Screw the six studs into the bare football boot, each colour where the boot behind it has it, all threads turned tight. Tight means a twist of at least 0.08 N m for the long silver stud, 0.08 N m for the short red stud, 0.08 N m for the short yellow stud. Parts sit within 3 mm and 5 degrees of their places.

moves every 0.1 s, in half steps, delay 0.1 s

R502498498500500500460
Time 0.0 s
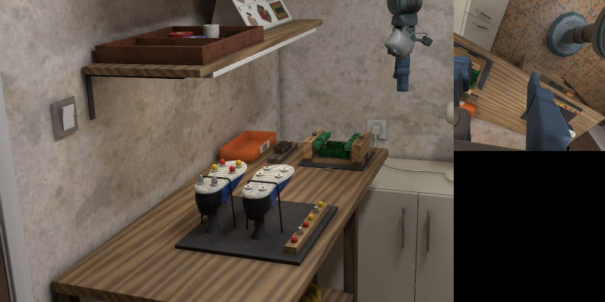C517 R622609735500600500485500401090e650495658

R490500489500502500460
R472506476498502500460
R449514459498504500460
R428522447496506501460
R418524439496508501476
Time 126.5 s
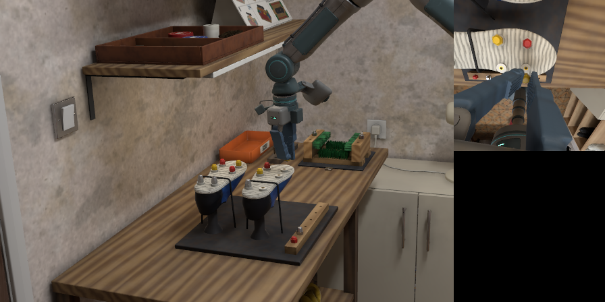C517 R533642686503600505559494581012e597519649

R488520504
R490520503
R497514500
R503508497
R505506496
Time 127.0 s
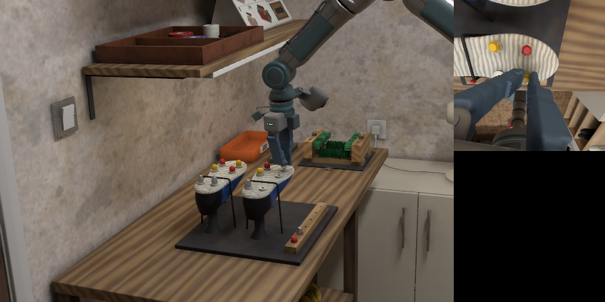C517 R531647687503600505559494581012e595522650

R503506497
R502504499
R500502497
hold
hold
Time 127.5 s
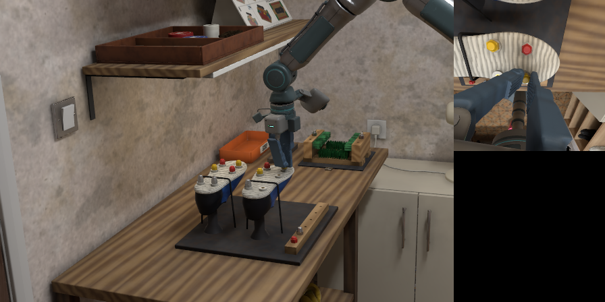C517 R531648687503600505559494581012e594523651

R503502495500550500500
R505502493500598500500
R505502491500616500500
R503502490500620500500
R501502490500620500500
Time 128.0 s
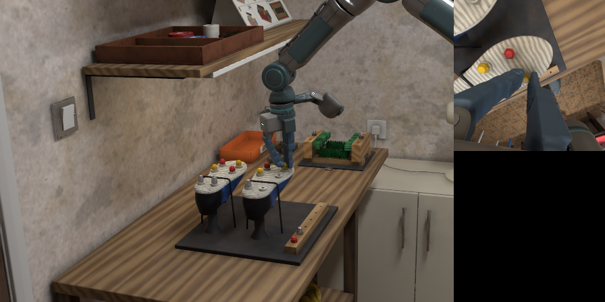C517 R532648686505600502593494536012e594524651

R501502490500620500500
R499502490500618500500
R496502491500618500500
R494502492500620500500
R496502493499620501500
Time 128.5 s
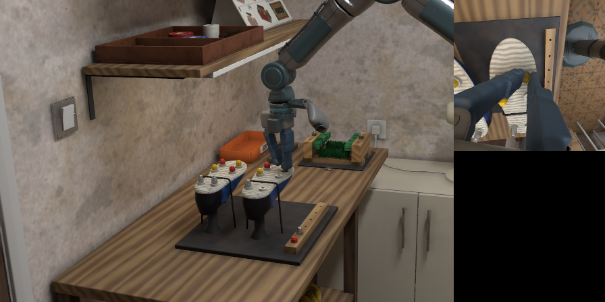C517 R531648684504600496572494431012e594524652

R494502494499618502500
R493502496499618502500
R494502497500618502500
R494502499500618500500
R494502502500618500500
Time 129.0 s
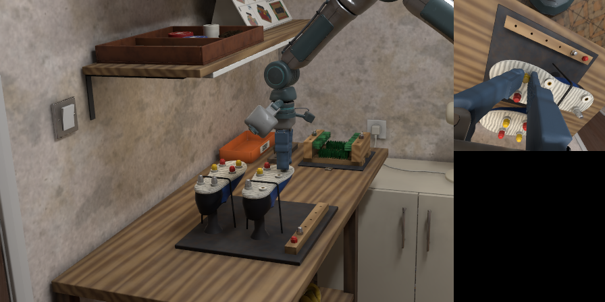C517 R529648684497600495460494409012e595523652

R497502502501620502500
R497502503501620501500
R498502503502618501500
R501502504501618503500
R502502504502618502500
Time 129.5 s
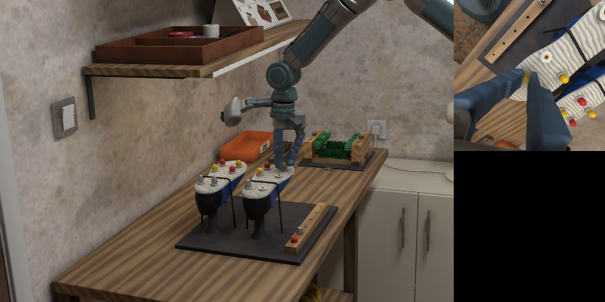C517 R528648685494600500400494496012e595522652

R504502503500620500500
R505502502500620500500
R507502503501618502500
R507502501503618500500
R507502500503618499500
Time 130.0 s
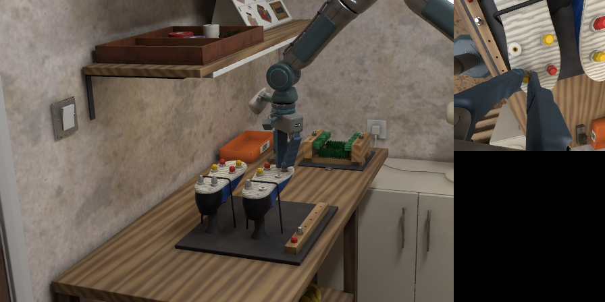C517 R529648687497600505453494588012e595522651

R507502498500610500500
R504502496500570500500
R502502498
hold
hold
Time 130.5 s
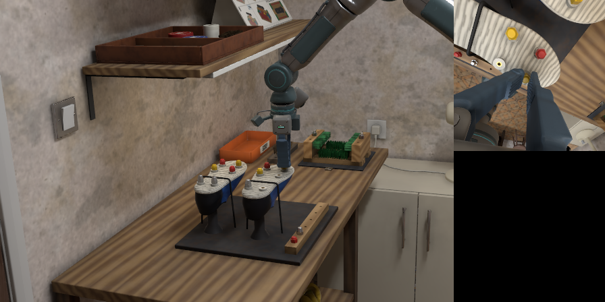C517 R530648687501600506515494599012e595523650

R500498498500500500511
R500496500500498500500
R498492502500484500500
R498490502500464500500
R496486501500430502500
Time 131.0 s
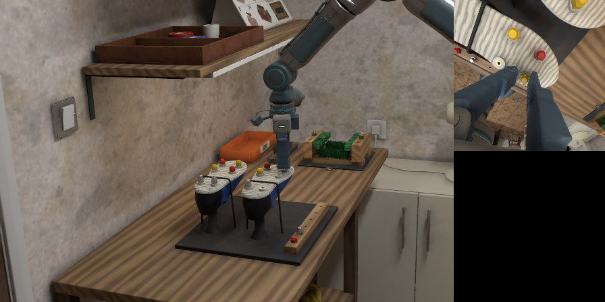C517 R530648688501600506510494599023e595523651

R494484496500400502500
R493488493500386500500
R492494491500382500500
R494498490499382502500
R498498487499382501500
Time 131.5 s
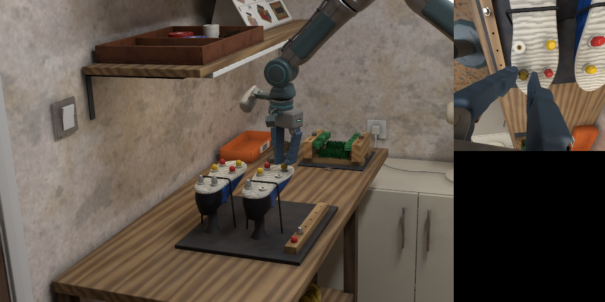C517 R528645687496600504428494569023e596521650

R498496487499382503500
R501496487499384503500
R504498487500384500500
R507498489500382500500
R508498488498382499500
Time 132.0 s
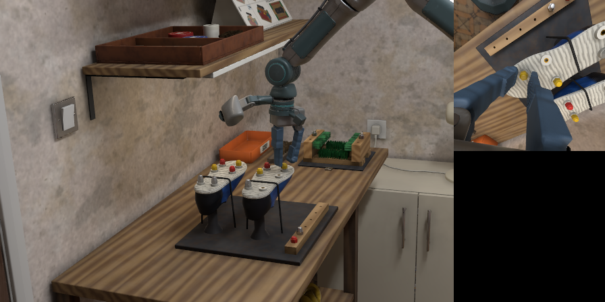C517 R527645684494600498411494455023e596521651

R511496490498382499500
R513496493500382500500
R513496494500384500500
R512498498497384499500
R512498500498384498500
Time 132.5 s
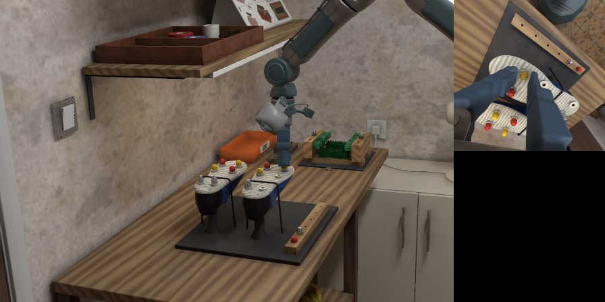C517 R530645682499600495501495400023e596521651

R512498503500382500500
R511496503500382500500
R510496506501384498500
R507498507501384499500
R506504508502382499500
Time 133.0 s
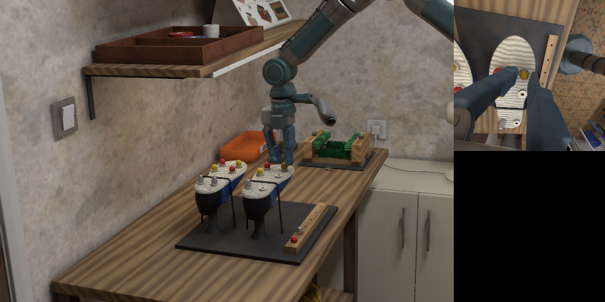C517 R532645684505600497590495457023e595522651

R503508507500388500500
R499512504500414498500
R496512502502444498500
R498506500502472500500
hold
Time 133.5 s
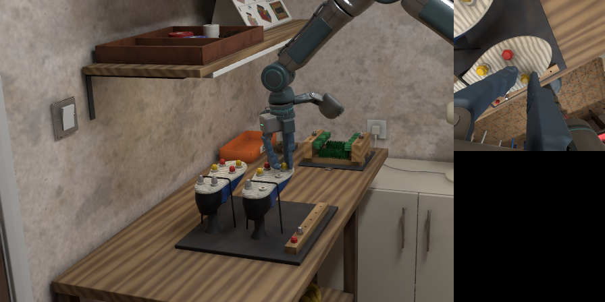C517 R532648686506600502593494535023e594524651

R501498496
R501498496
R501498496500502500487
R501498496500506500500
R501496496500514500500
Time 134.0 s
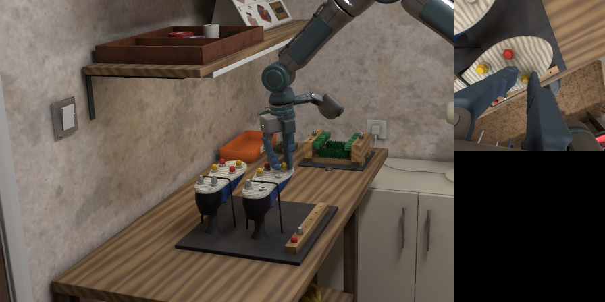C517 R532648686506600502593494535017e594524651

R502496494500538500500
R502496492500564500500
R501496492500588502495
R500496490500606502500
R498496490500616502500
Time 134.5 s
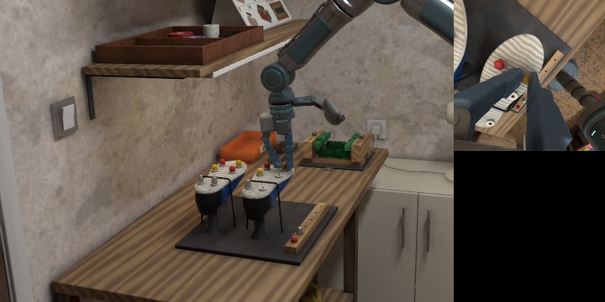C517 R532649685506600499598494479014e594524651

R496496491500618500500
R494496492500616500500
R493496493501616501500
R493496496502618501500
R492496498501618503500
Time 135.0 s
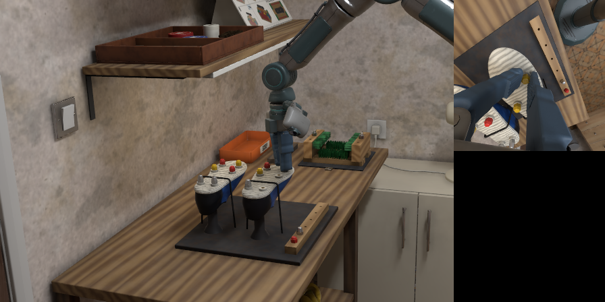C517 R530649683502600494524494403014e594524652

R492496499502616502500
R494496501500616502500
R494496502501616502500
R495496503501616502500
R496496504503618500500
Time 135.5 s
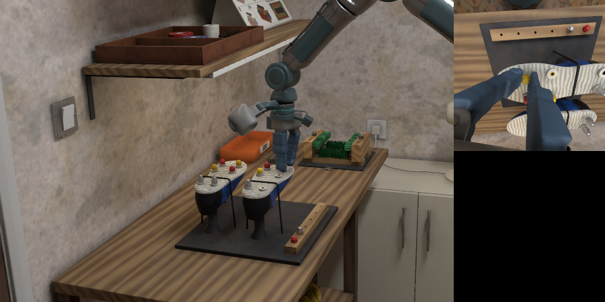C517 R528649684495600495424494436014e595523652

R499496506503618499500
R500496506502616501500
R501496506502616500500
R505496505502618500500
R506496504502618499500
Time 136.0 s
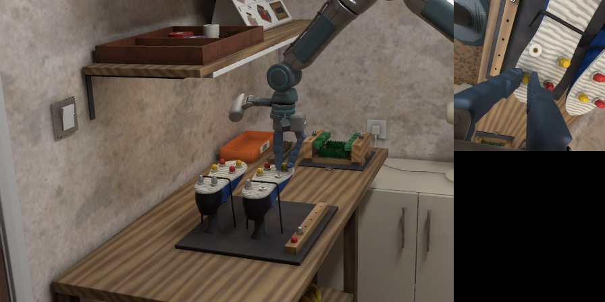C517 R528649686494600502409494541014e595522651

R507496503502616499500
R509496503501616499500
R509496501501618498500
R509498499501610498500
R506496499500568500500
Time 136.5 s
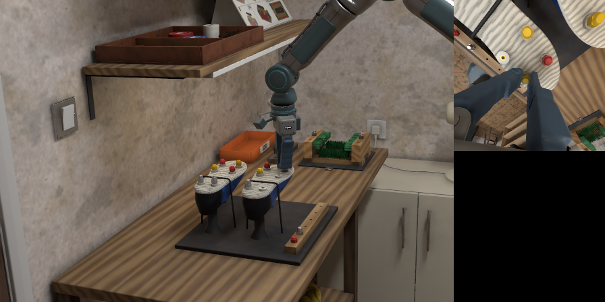C517 R530649687499600506496494600014e595522651

hold
hold
R502496498500500500500
hold
hold
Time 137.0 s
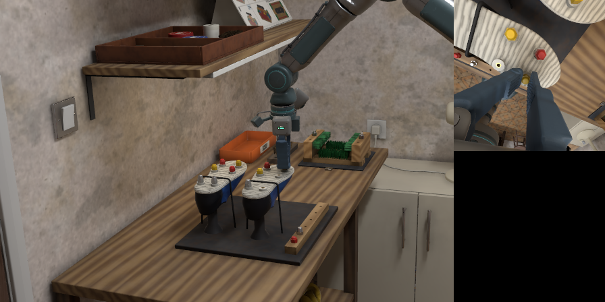C517 R530649687500600506516494599014e594523651

R502496500500498500510
R502496500500496500500
R500490502500484500500
R499484504500464500500
R496484501500428500500
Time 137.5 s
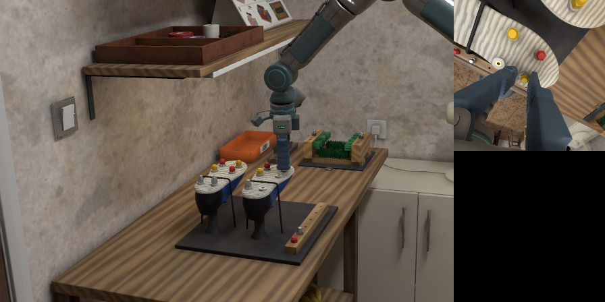C517 R530648688500600506507494600024e595523651

R494486496500398500500
R493490493500386500500
R492494491500384500500
R494496490499382502500
R495496487499382501500
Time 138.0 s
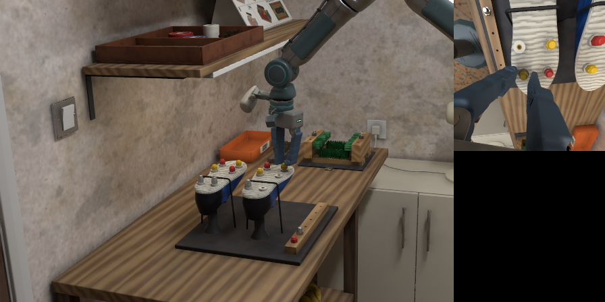C517 R527646687496600504421494561024e596521651

R500496486498382501500
R501498487498382501500
R504498487500384502500
R507496489500384502500
R508496488498382499500
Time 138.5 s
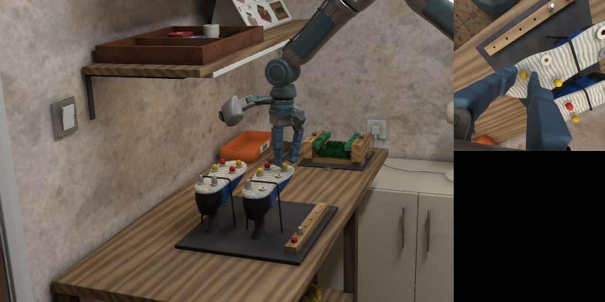C517 R527646684494600498411494456024e596521651

R511498490498382499500
R513498493499382499500
R514496496500384500500
R512496498500384500500
R512496498500382498500
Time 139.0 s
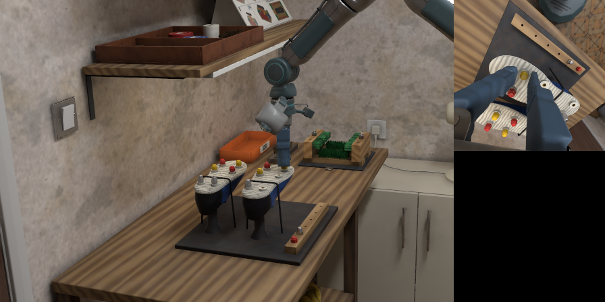C517 R529645683499600495490494401024e596522651

R512498501498382498500
R511498504498384499500
R510498506500384500500
R509498508500384500500
R506502508502382499500
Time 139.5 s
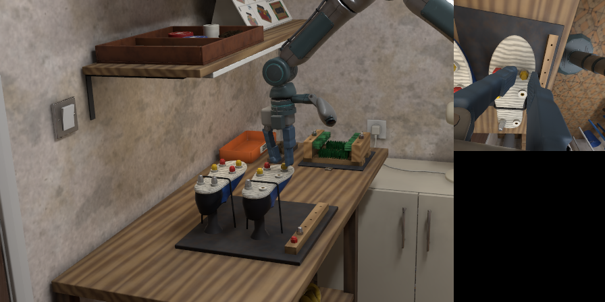C517 R532645684505600497590495457024e595522651

R501508508502388499500
R499512504502414500500
R496512502500444500500
R498506500500472500500
hold
